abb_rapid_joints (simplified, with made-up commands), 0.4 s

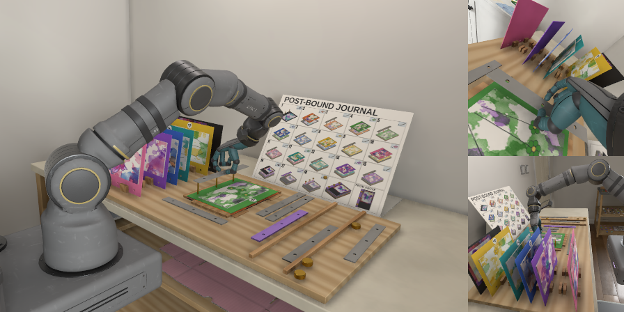R joints 24 47 28 69 16 78 -89, 518 45 898, -21 -1 -98, 6 100 -2, 7, tips 14 24 91, 17 56 91, 4 33 56. Torso joints 489. Base. Camera -280 -631 1254, 75 60 -28, 64 -77 5
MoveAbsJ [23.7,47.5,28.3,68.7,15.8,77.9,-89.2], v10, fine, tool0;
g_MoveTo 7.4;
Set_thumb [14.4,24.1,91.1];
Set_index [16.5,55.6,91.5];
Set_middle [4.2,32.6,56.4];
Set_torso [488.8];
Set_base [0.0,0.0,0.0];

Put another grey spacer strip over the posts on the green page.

MoveAbsJ [23.1,47.0,29.0,71.4,16.8,75.1,-88.7], v50, fine, tool0;
g_MoveTo 0.0;
Set_thumb [16.3,39.9,83.1];
Set_index [17.5,41.2,83.9];
Set_middle [4.2,32.5,56.4];
